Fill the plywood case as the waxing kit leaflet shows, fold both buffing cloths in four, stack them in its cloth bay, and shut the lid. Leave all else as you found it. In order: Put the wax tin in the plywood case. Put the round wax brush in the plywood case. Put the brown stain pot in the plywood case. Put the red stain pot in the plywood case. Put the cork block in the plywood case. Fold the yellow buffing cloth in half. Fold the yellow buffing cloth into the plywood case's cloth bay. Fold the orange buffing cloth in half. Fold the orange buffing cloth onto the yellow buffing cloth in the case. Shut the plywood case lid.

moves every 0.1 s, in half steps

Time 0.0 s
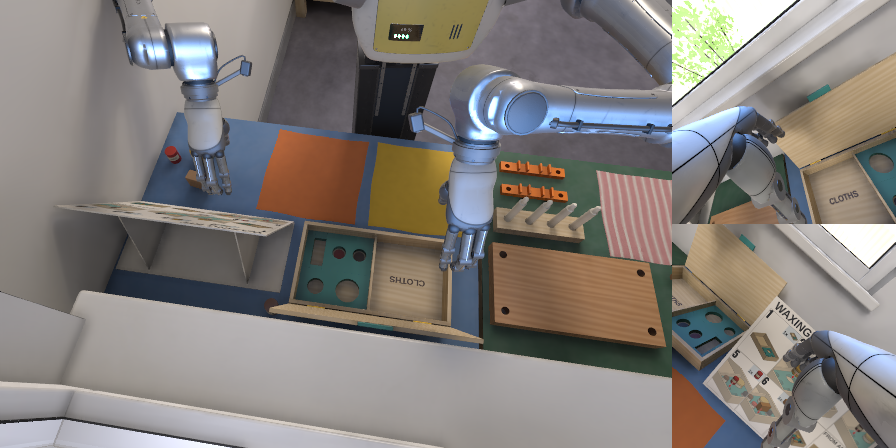C565 R442669363500600500503500400104t509490633i525612635m507613635r489613631e395625461 L547648316500600500497500600104t509510633i525388635m506387635r489387631e633598343

R502498503 L502498503
B496504495
B487512484
B476524470
B467532460
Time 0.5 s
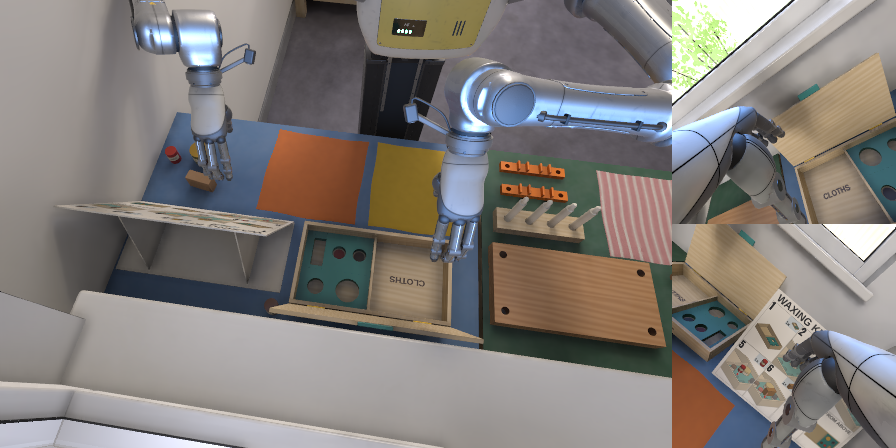C565 R442670376501600501497501400104t509490633i525612635m507613635r489613631e400625474 L544649322501600501503499600104t509510633i525388635m506387635r489387631e633598345

B464536456
L506496505 B467533459
B475525468
B486513482
hold
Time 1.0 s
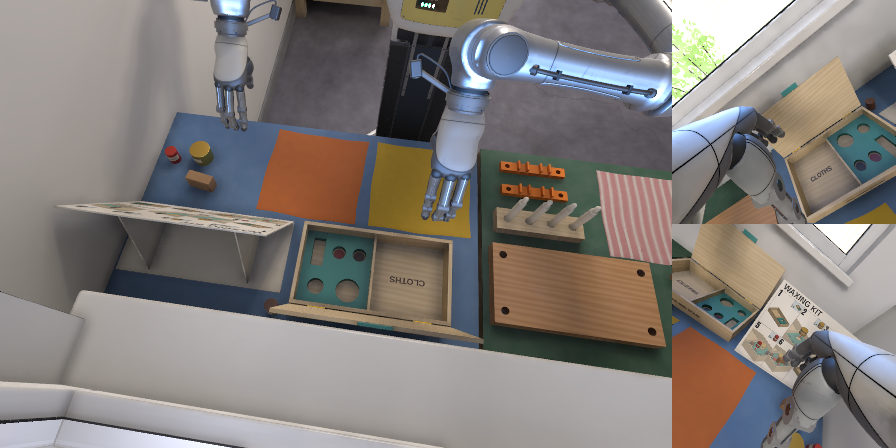C565 R448668403500600500485500401104t509490633i525612635m507613635r489613631e419625507 L543648338500600500515500599104t509510633i525388635m506387635r489387631e633599350

hold
hold
hold
hold
hold
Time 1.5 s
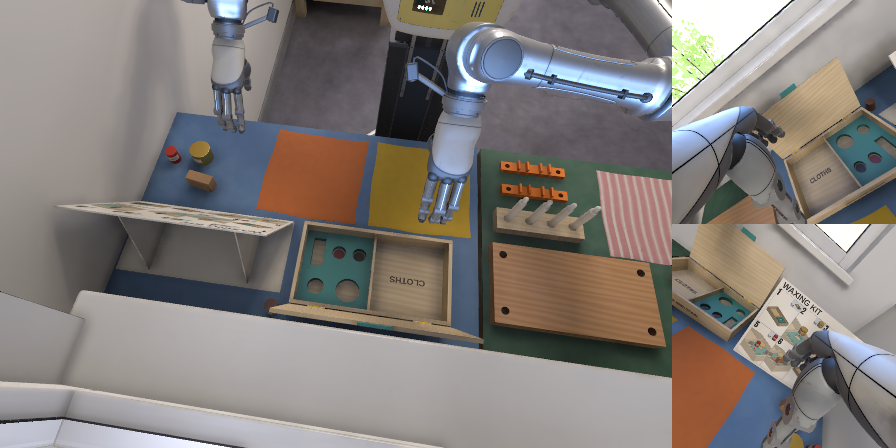C565 R447669402500600500485500401104t509490633i525612635m507613635r489613631e418625507 L543648338500600500515500599104t509510633i525388635m506387635r489387631e633598349

hold
hold
hold
hold
R504492504 L504492504
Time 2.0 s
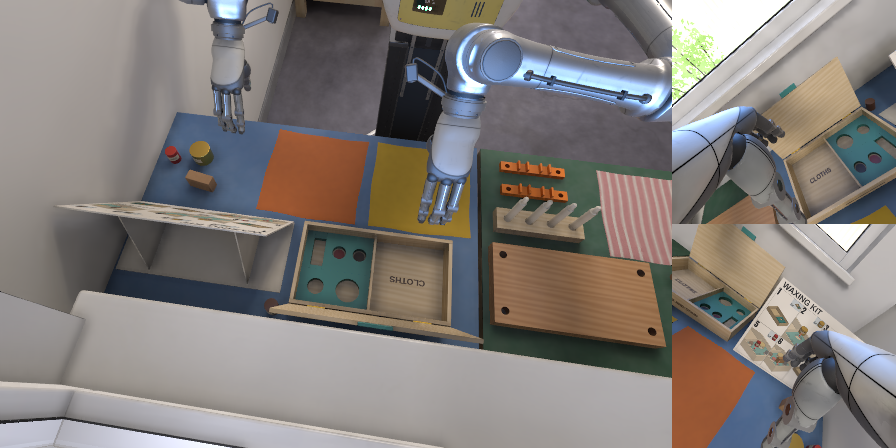C565 R447669402500600500485500401104t509490633i525612635m507613635r489613631e418625507 L542648337500600500515500599104t509510633i525388635m506387635r489387631e633598350

R503480503e497482497 L505480503e497484500
R503466503e499468496 L504466502e497470500
R504454502e499458496 L501454501e497458500
R504448502e497452494 L501448501e497454500
R501448501e496452496 L503450503e497454500
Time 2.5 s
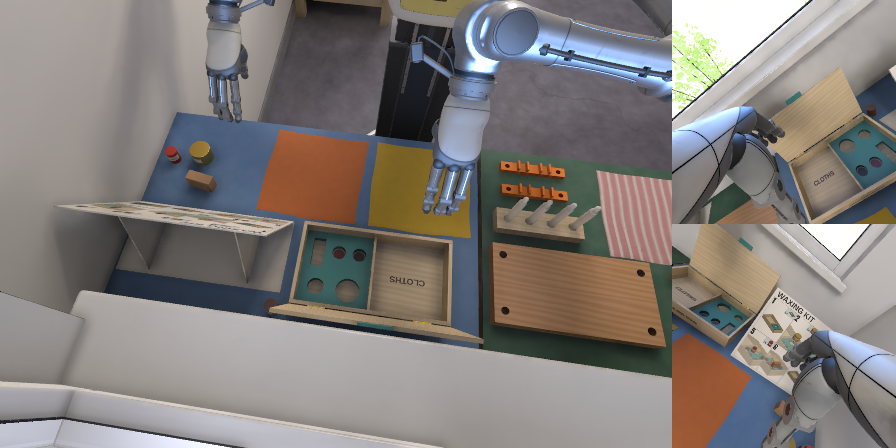C565 R447658402500600500485500401104t509490633i525612635m507613635r489613631e418617507 L542637337500600500515500599104t509510633i525388635m506387635r489387631e633590350

R501458501e497460497 L503460503e497464500
R501464501e500464497 L503464503e497468500
R501460501e500460497 L503460500e499462499
R503454503e499454496 L504456502e499456499
R504458502e497456497 L503458503e497460500
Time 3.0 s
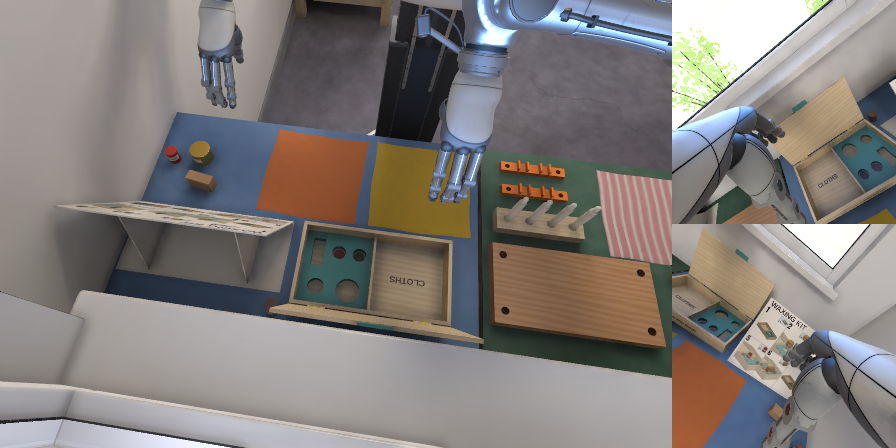C565 R447648402500600500485500401104t509490633i525612635m507613635r489613631e418606507 L542628337500600500515500599104t509510633i525388635m506387635r489387631e633578350

R504470502e500464497 L503470503e497468500
R503486503e500480500
hold
R501498501
hold
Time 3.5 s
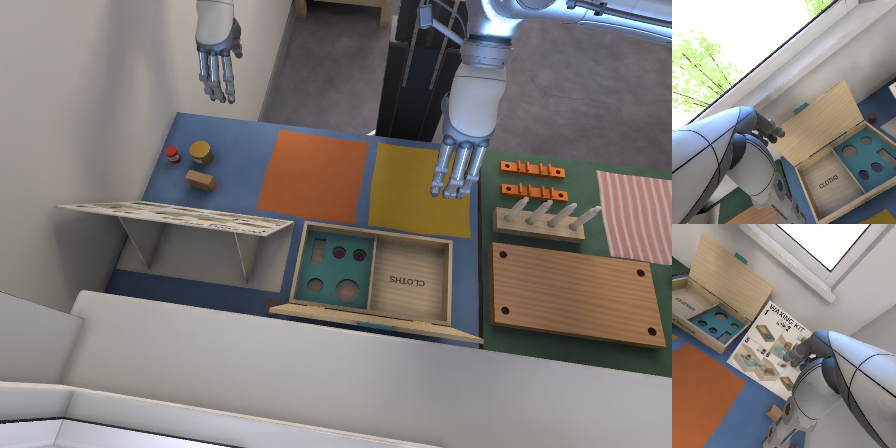C565 R447645402500600500485500401104t509490633i525612635m507613635r489613631e419601507 L542624337500600500515500599104t509510633i525388635m506387635r489387631e633574349

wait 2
L501498504501500501500
L495502510505498509500
L486510518509496516500e503512500
L479516527516492524500e507518499
Re499496499 L471516537524490532500e510528502
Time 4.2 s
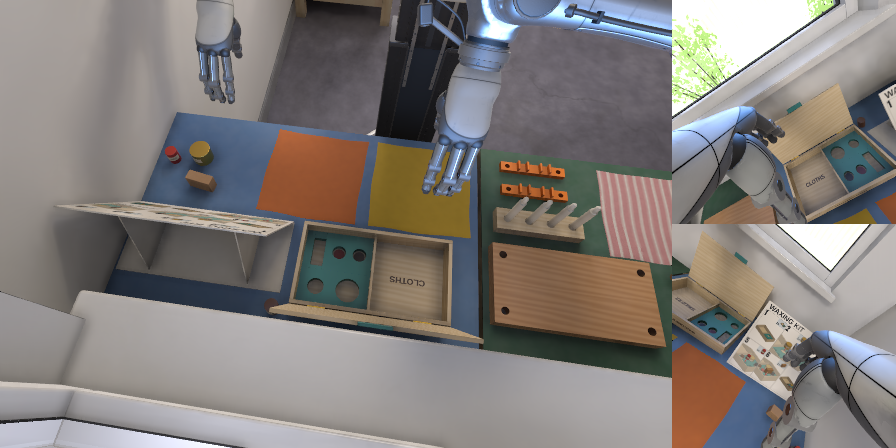C565 R447645402500600500485500401104t509490633i525612635m507613635r489613631e418601507 L538626341489599507512494599104t509510633i525388635m506387635r489387631e634577349

L465516545530486540500e513534499
L460518554540482545500e515548502
L454508563548476551500e517550504
L452500570558470556500e524556506
L452486570567464560500e525566510
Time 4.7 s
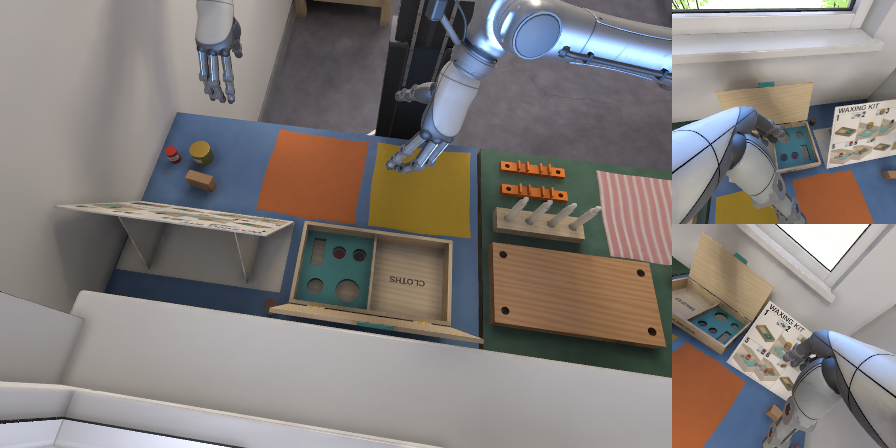C565 R447645402500600500485500401104t509490633i525612635m507613635r489613631e418601507 L526629354451581532503465594104t509510633i525388635m506387635r489387631e638588350

L455472567579460561500e530570513
L461456562590456562500e532574517
L469442552603454561500e533576522
L479430537616454560500e537578526
L493418517626454560500e536582532
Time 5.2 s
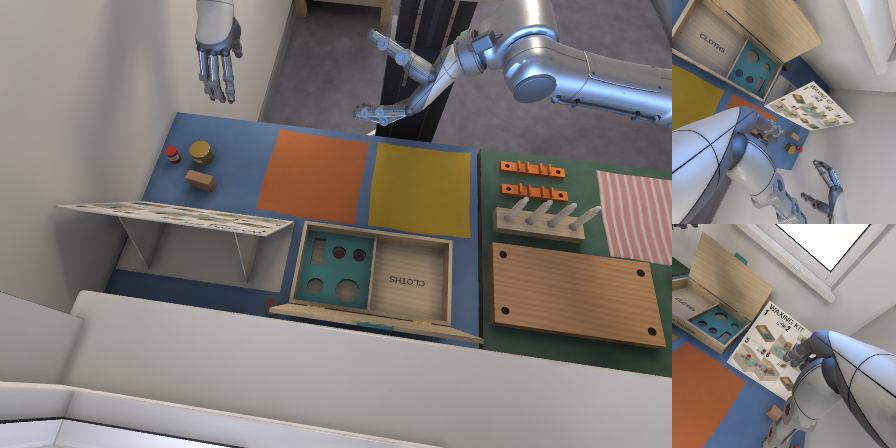C565 R447645402500600500485500401104t509490633i525612635m507613635r489613631e418601507 L512615370408507538510409541104t509510633i525388635m506387635r489387631e646607355

L509414495638454559500e537586539
L526414472648458561500e536588546
L540424446651464561500e533586549
L551446422649468562500e526586550
L559472401645468563500e518586553
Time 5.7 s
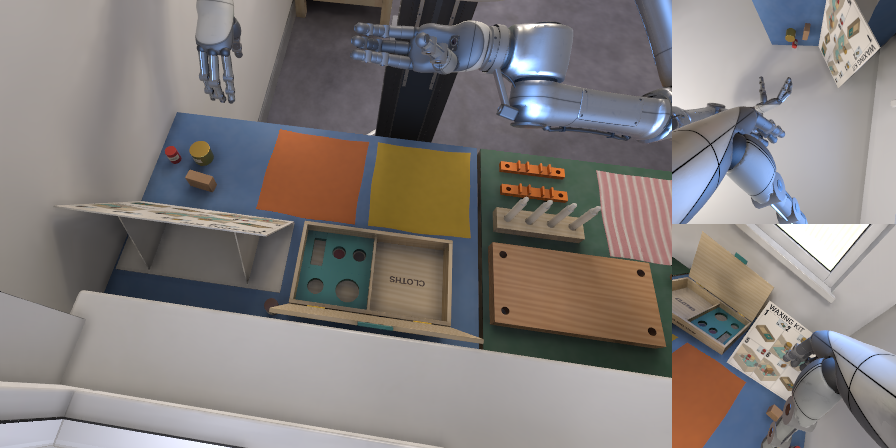C565 R447645402500600500485500401104t509490633i525612635m507613635r489613631e418601507 L519591356425452453566459437104t509510633i525388635m506387635r489387631e655625365

L567506389638466562500e512584556
L573546384633464556500e508580557
L579584387627460553500e507572556
L582618400622454547500e506562551
L582646421617450541500e504556550
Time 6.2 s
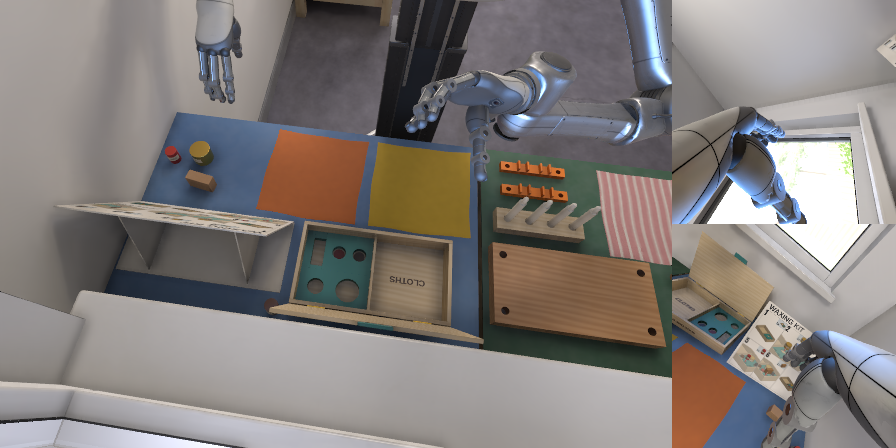C565 R447645402500600500485500401104t509490633i525612635m507613635r489613631e418601507 L540609325463517409576562481104t509510633i525388635m506387635r489387631e659643379

L582666448610448533500e503550548
L581674476601448526500e503544546
L576674504592450519500e503538543
L572666527586452512500e502534538
L567650545576454504500e499528535
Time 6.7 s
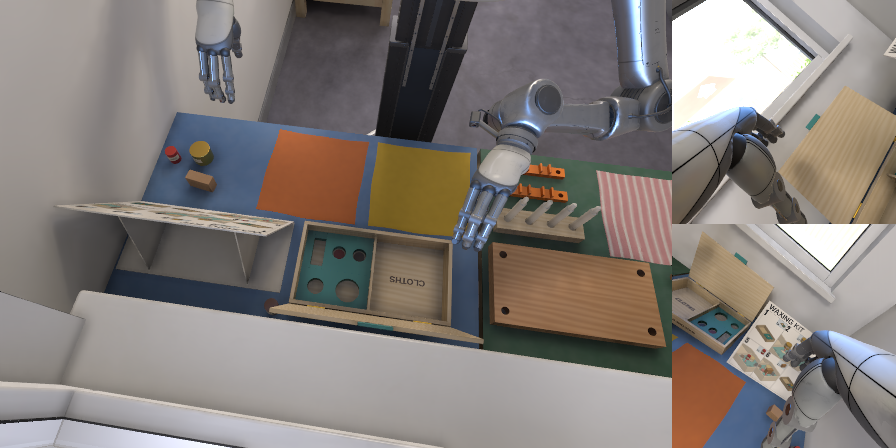C565 R447645402500600500485500401104t509490633i525612635m507613635r489613631e418601507 L561657321486583446547554570104t509510633i525388635m506387635r489387631e661654391

L561630556567458500500e498524531
L555610561557464498500e500520527
L546592561548470494500e499518523
L539572556540476494500e498514518
L531552547530480495500e498508513
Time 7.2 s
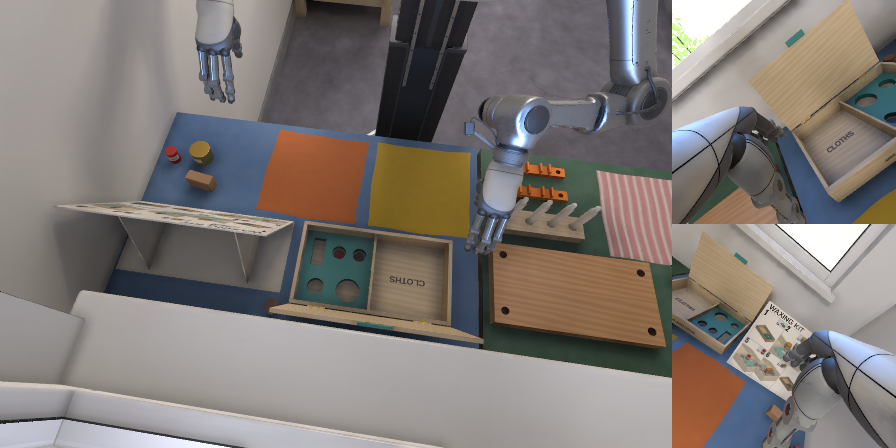C565 R447645402500600500485500401104t509490633i525612635m507613635r489613631e418601507 L575685338497599489521511597104t509510633i525388635m506387635r489387631e662659399

L522536537522486494500e498506507
L512520522512494495500
L505506509506498497500
hold
hold
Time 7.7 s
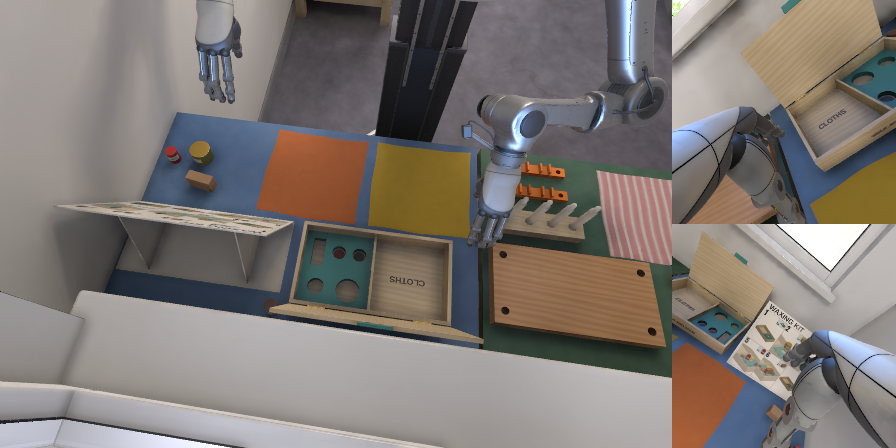C565 R447645402500600500485500401104t509490633i525612635m507613635r489613631e418601507 L578691343500600500514500599104t509510633i525388635m506387635r489387631e662660401

hold
hold
hold
L504498504
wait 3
R504498502
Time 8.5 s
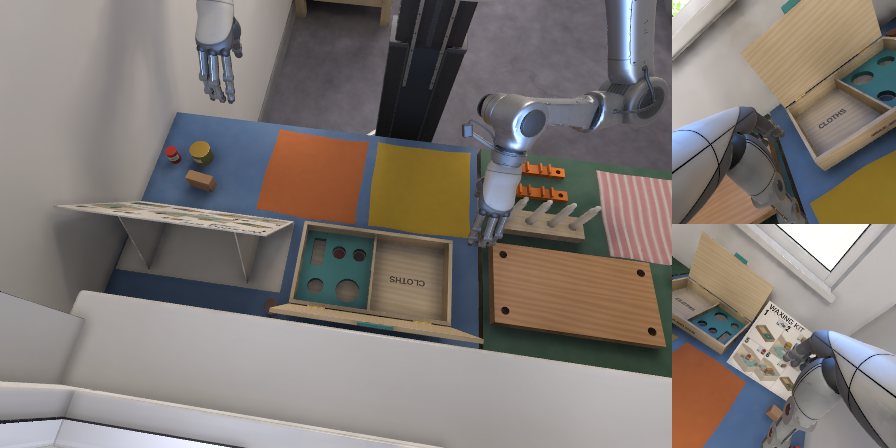C565 R447645402500600500485500401104t509490633i525612635m507613635r489613631e418601507 L578691343500600500514500599104t509510633i525388635m506387635r489387631e662660401

R507498499499502496500
R517498492496506487500
R526498484494510476500e497510494
R537498478491514465500e499510493
R546496470488520454500e499514493
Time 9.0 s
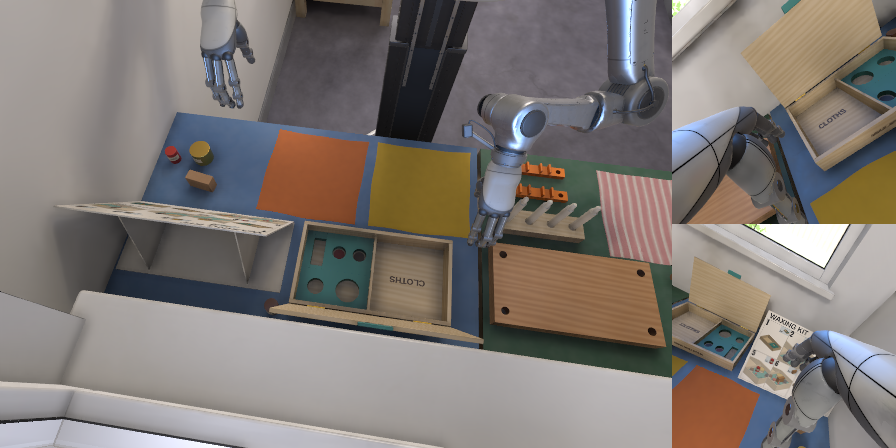C565 R454645397521598495477500403104t509490633i525612635m507613635r489613631e418603506 L578691343500600500514500599104t509510633i525388635m506387635r489387631e662660401

R553490463489526443500e499524487
R555482456490532431500e499528484
R553474448489536421500e501532483
R549466440491542412500e501536480
R539458436494546401500e503538476
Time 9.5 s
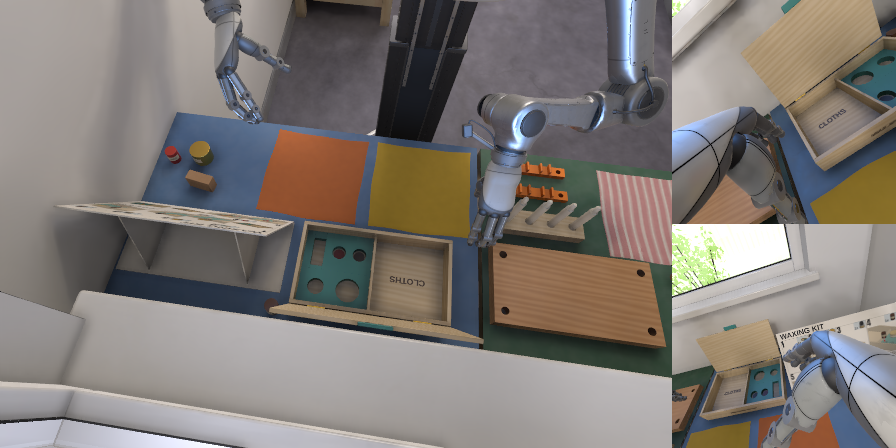C565 R470637382574561472452520415104t509490633i525612635m507613635r489613631e418609501 L578691343500600500514500599104t509510633i525388635m506387635r489387631e662660401

R525452429499550391500e502538472
R503434419500552382500e502542466
R474396405495554371500e500544457
R439354399487554359500e499542442
R405334403482550350500e497538433
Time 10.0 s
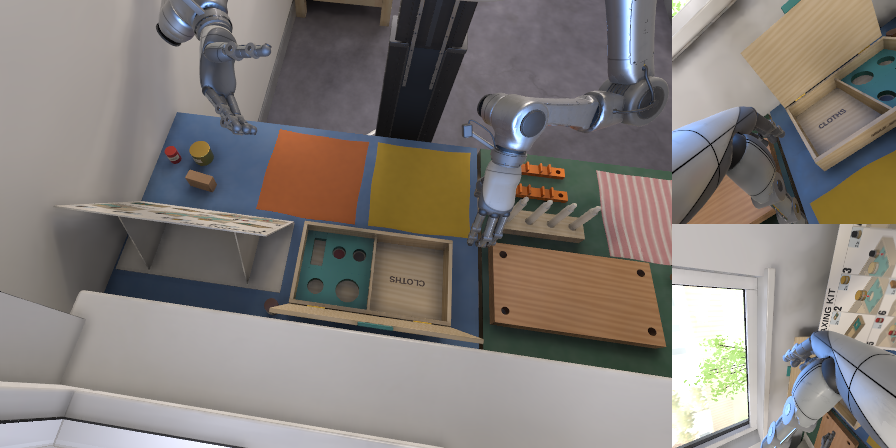C565 R463606356566463435473570433104t509490633i525612635m506613635r489613631e418620491 L578691343500600500514500599104t509510633i525388635m506387635r489387631e662660401

R373340415481546343500
R350368428481540337500
R338406438478534334500e499524415
R339448446477530333500e499516409
R353486449475526334500e500508406
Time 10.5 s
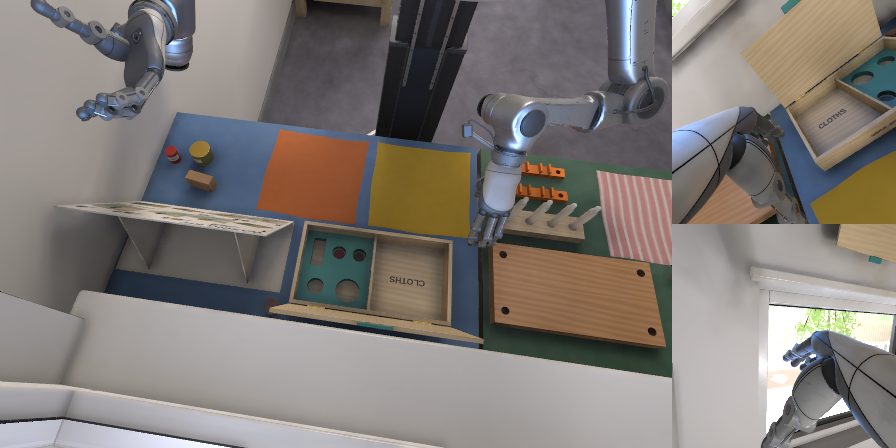C565 R417579337449438441547538420104t509490633i525612635m506613635r489613631e418626469 L578691343500600500514500599104t509510633i525388635m506387635r489387631e662660401

R375520450475524340500e502502407
R403546455475526346500e505496407
R434564457476528350500e507490408
R466574458480530360500e508486410
R495572461482534371500e509480411
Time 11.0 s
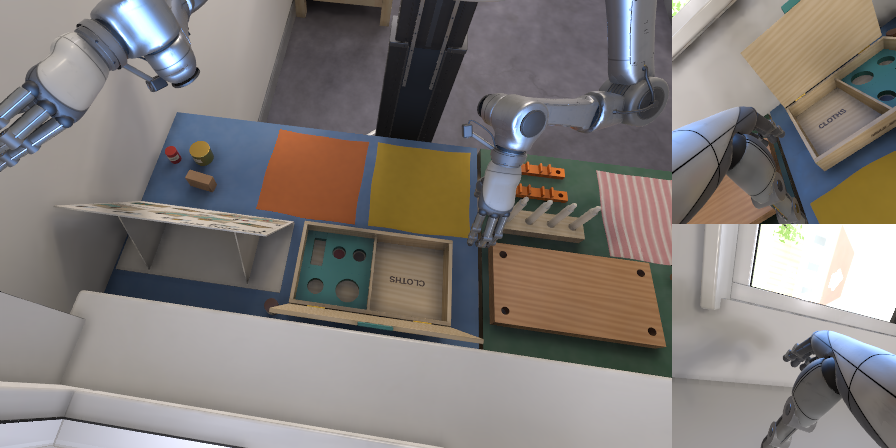C565 R395599325414537464520461410104t509490633i525612635m506613635r489613631e419625446 L578691343500600500514500599104t509510633i525388635m506387635r489387631e662660401

R520568466485538382500e510476416
R538560471492538395500e513474421
R551552479495538408500e514474429
R556542485500540422500e516476434
R556536490505538434500e516474440
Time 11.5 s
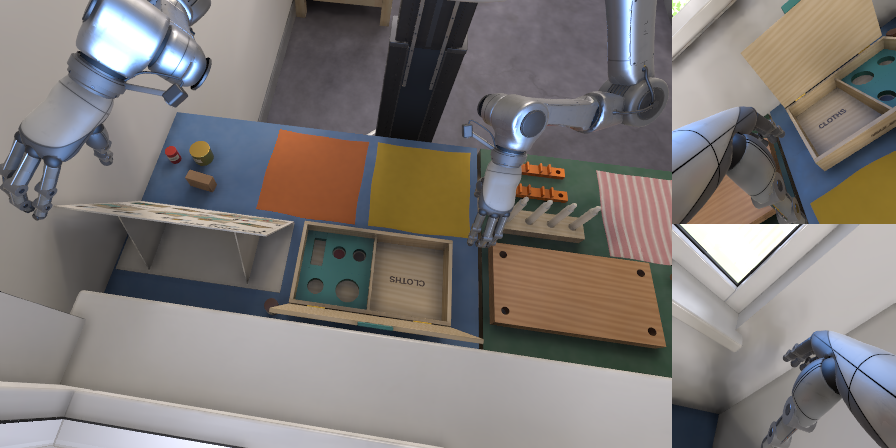C565 R408617319465592485452468418104t509490633i525612635m506613635r489613631e423619427 L578691343500600500514500599104t509510633i525388635m506387635r489387631e662660401

R556530493507536445500e516474446
R552522499510532457500e514476453
R547514501510526467500e515482457
R537508502510522475500e513484467
R530504503508518482500e510486475
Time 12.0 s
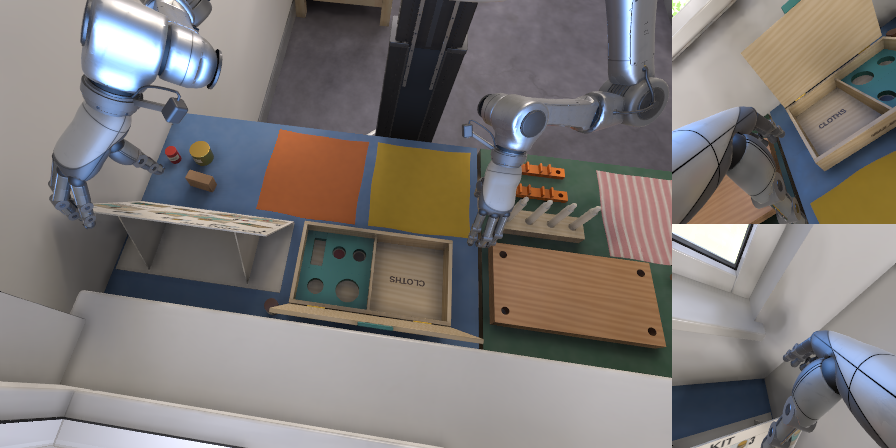C565 R421623319496600498426496433104t509490633i525612635m506613635r489613631e426614417 L578691343500600500514500599104t509510633i525388635m506387635r489387631e662660401

R520502504503512489500e507492483
R511500503503504495500
R504498502501500499500
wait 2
R503496503
hold
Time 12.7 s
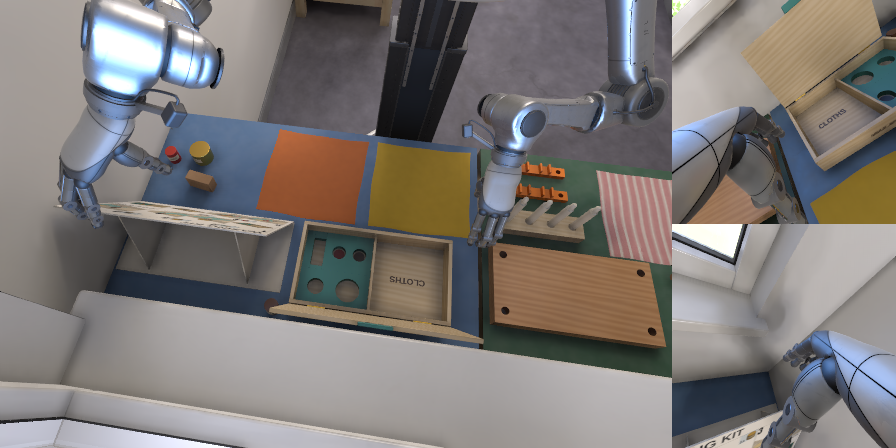C565 R423624319500600500423500436104t509490633i525612635m506613635r489613631e427612415 L578691343500600500514500599104t509510633i525388635m506387635r489387631e662660401

R504496504
R505494506
hold
hold
hold
B502500497
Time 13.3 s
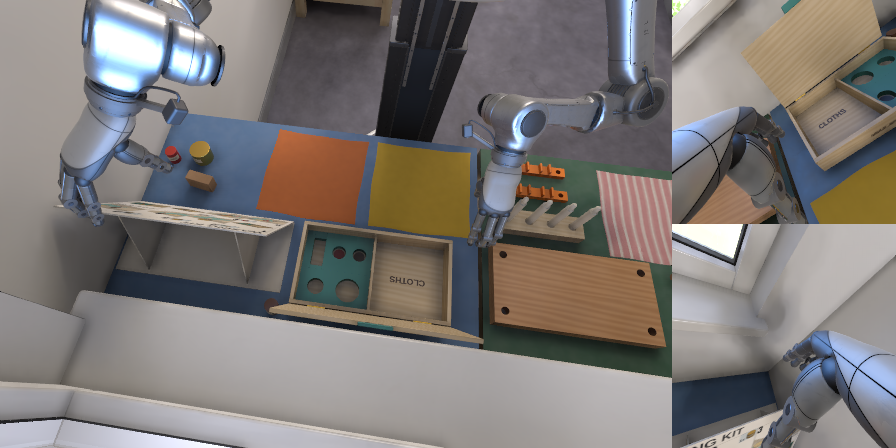C565 R423623320500600500423500436104t509490633i525612635m506613635r489613631e427612415 L578691343500600500514500599104t509510633i525388635m506387635r489387631e662660401

B510501484
B521502466
B530502452
R499504493 B533502447
B530502451
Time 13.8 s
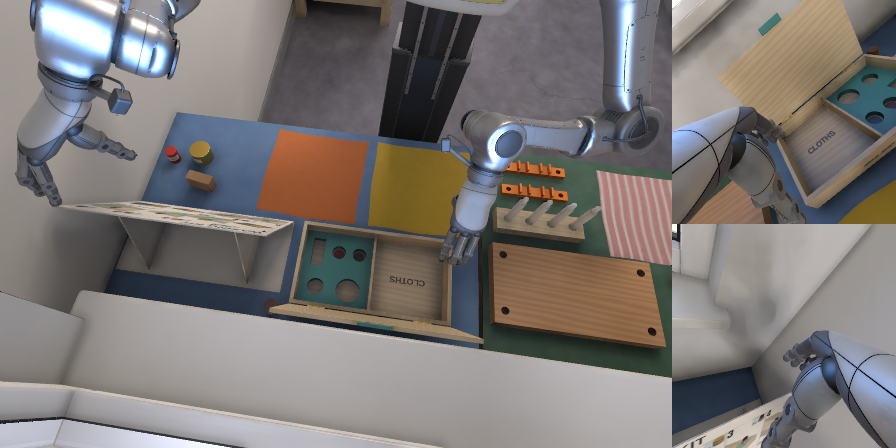C565 R403623328500600500416500446104t509490633i525612635m506613635r489613631e419612421 L560691331500600500527500596104t509510633i525388635m506387635r489387631e651660378

B522502465
B510501484
hold
hold
hold
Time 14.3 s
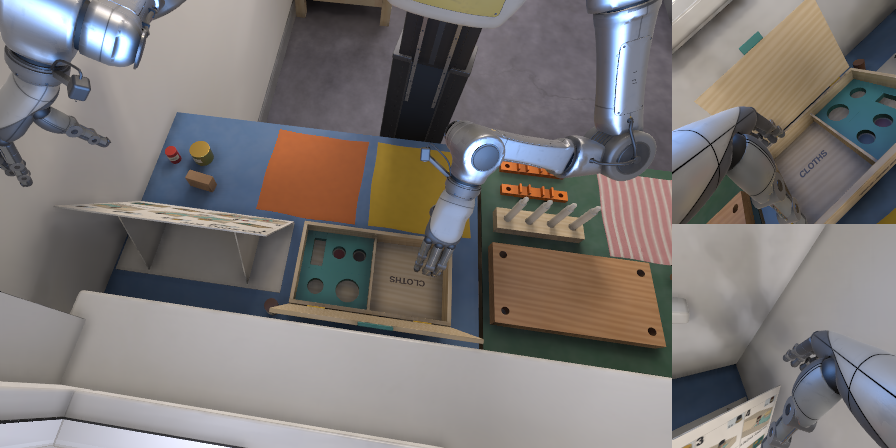C565 R394623334500600500413500452104t509490633i525612635m506613635r489613631e415612426 L550690327500600500533500594104t509510633i525388635m506387635r489387631e644660367

hold
hold
hold
hold
hold
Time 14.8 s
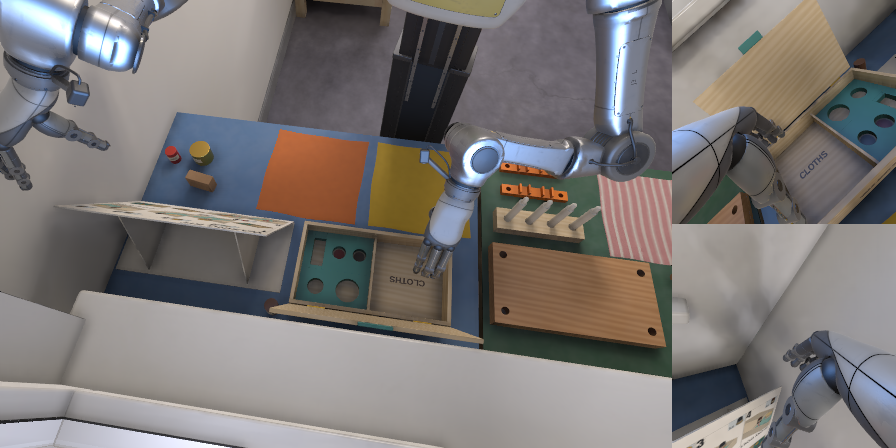C565 R394623333500600500413500451104t509490633i525612635m506613635r489613631e415612426 L550691326500600500533499594104t509510633i525388635m506387635r489387631e644660367

hold
R507522523500496500500t500501500i500499500m500498500r500498500 L523504480500506500500t500498500i500502500m500502500r500502500
R509548544500492500500t501505501i500495501m500495500r500495500 L545510457498512499500t501495501i500505501m500505500r500505500
R513564562500492500500t501508501i500492501m500492500r500492500 L563514443498516499500t501492500i500508500m500509500r500508500
R515568569500490500500t502510500i500490500m500490500r500490500 L573514437498518499500t502491500i500509500m500510500r500510500
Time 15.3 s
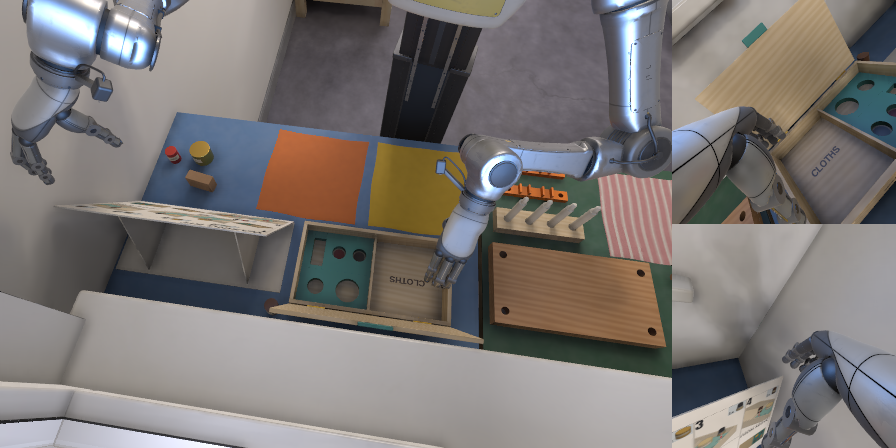C565 R395632341500600500415500448097t509495634i525607636m506608635r489608631e414618436 L558693319501600500540500592097t509505634i525393636m506392635r489392631e653655366

R516572572500490500500t502510500i500490500m500489500r500489500 L578514434498518499500t502490500i500510500m500511500r500511500e570444488
R514574571500490500500t500502500i500501500m500499500r500495500 L578516431498518499500t502490500i500510500m500511500r500511500e565442487
R514574568500490500500t500516501i500492501m500494500r500495500 L576516430498518499500t502489500i500511500m500511500r500511500e554444488
R514574568501490498500t500502500i500498500m500498500r500499500 L573516430497518498500t502489500i500511500m500511500r500511500e544448488
R512574570501490498500t500502499i500499499m500495500r500497500 L562518432497520498500t502489500i500511500m500511500r500511500
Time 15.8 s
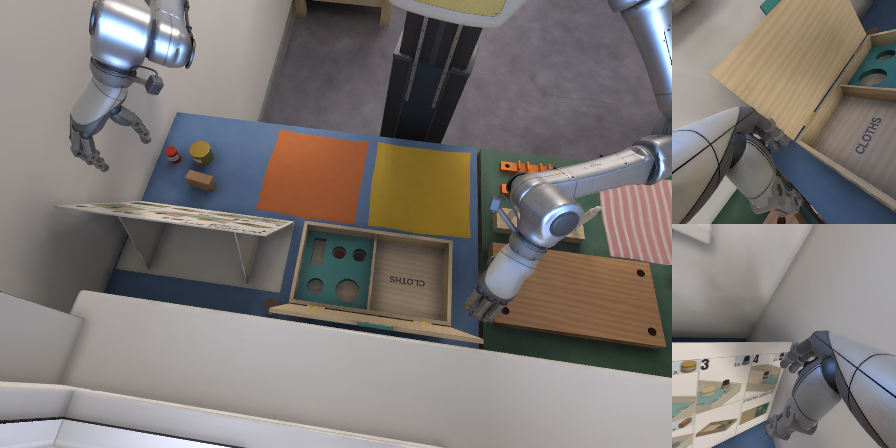C565 R398650358499600499420499440075t511508635i525598637m506599635r489598631e415627461 L576697302503600499554499584067t512491634i525408635m506408635r489407631e670640364

R511574571500488500500i500501499r500499500 L551518436498520499500t502489500i500511500m500511500r500511500
R511574571500488500500t500506500i500498500m500497500 L534514448497526500500t500492500i500504500m500502500r500505500
R514574571500490500500t501521499i499489500m500493499e524512581 L521510463496532502500t500502500m500501500r500501500
R514574571500490500500t500499500i500499500m500501500 L511508468495534504500t500502500i500502500m500502500r500501500
R514574571501490498500m500502500 L510510470496534502500t500499500r500502500
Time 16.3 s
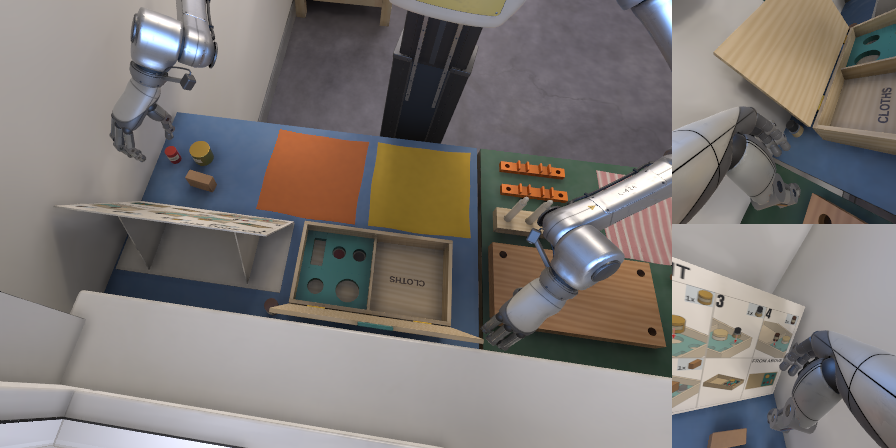C565 R401672379499600500427499432057t513519634i524591636m506592635r489597631e421632486 L587702287502600495576502566049t513482634i525418636m506417635r489417631e673629358

R512576570501490498500 L507512470498536503500t501485498i499508499m500503499
R511574568500490500500 L505510466498536503500t500499500i500501500m500501500
R512574570500490500500 L504510465498534503500t500501500
R514574571500490500500 L505510466496534502500t499505501
R514574568500490500500 L507510465496534502500
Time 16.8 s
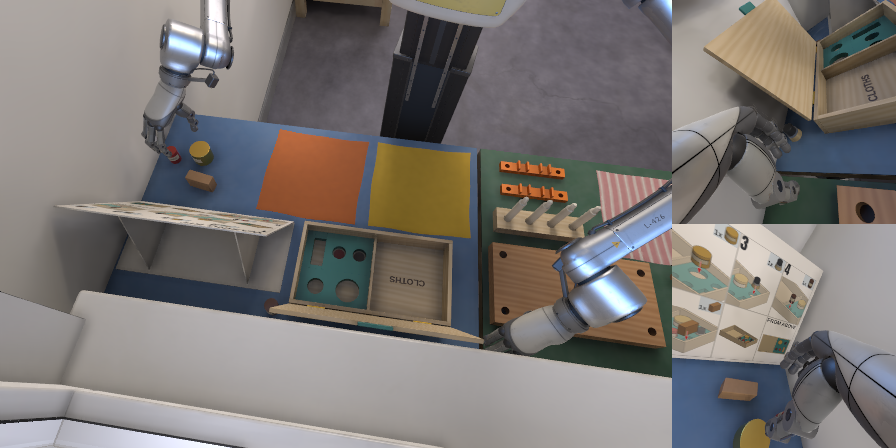C565 R404693397500600500434500425074t511506634i525596636m506596635r489597631e431635505 L588705277498600492593505537042t514478634i525421635m506420635r489419631e667616346

R512572564500490500500 L505510466497534500500
R508560546500492500500 L501510468497536500500
R507546528 L500510470499536502500
R503526512 L500510470498534503500
L501510473496530502500
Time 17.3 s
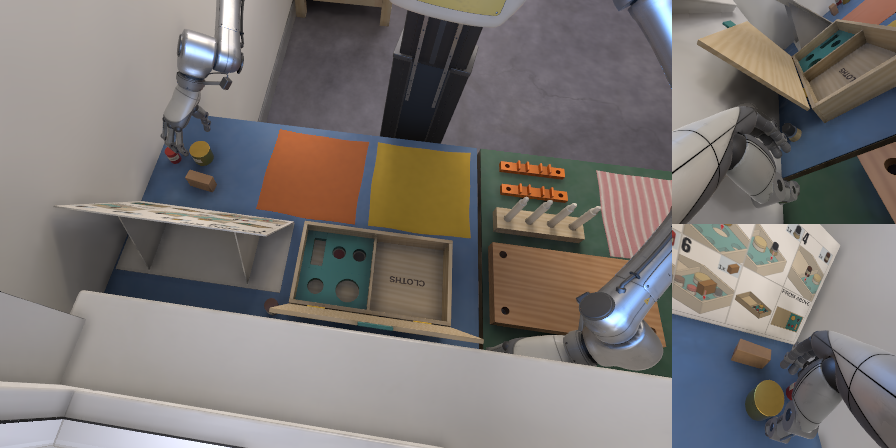C565 R406708408500600500438500421074t511506634i525596636m506596635r489597631e439638513 L588708268493599491600508506042t514478634i525421636m506420635r489419631e654621340

L501506486497520500500
hold
hold
hold
hold
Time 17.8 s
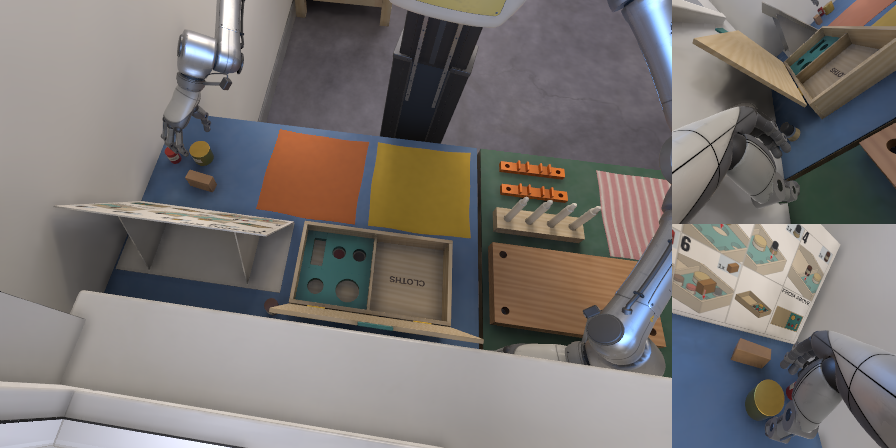C565 R406708408500600500438500421074t511506634i525596636m506596635r489597631e439638513 L588709266492599490600508497042t514478634i525421636m506420635r489419631e649623339

hold
R498500499
R498500499
hold
R500498500 L502498501
hold
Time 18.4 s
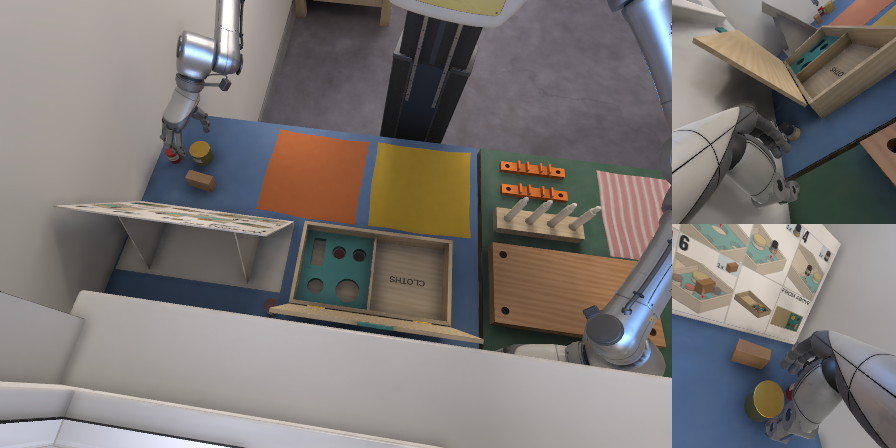C565 R405708407500600500438500421074t511506634i525596636m506596635r489597631e439638512 L588709266492599490600508497042t514478634i525421636m506420635r489419631e649623338

hold
R502522501t500501500i500499500m500499500r500499500e502510494
R500544503 L500498503
R499550504
R502544504
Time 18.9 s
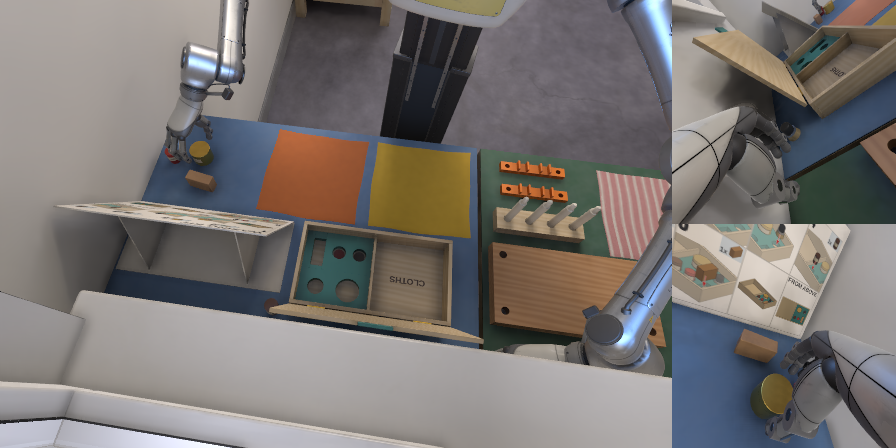C565 R405717407500600500438500421072t511507634i525595636m506595635r489596631e440642511 L588709266492599490600508497042t514478634i525421636m506420635r489419631e649623338

R503526502
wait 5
R500498503
hold
hold
hold
Rt501504500i500497500m500496500r500496500
Rt501507500i500494500m500493500r500493500
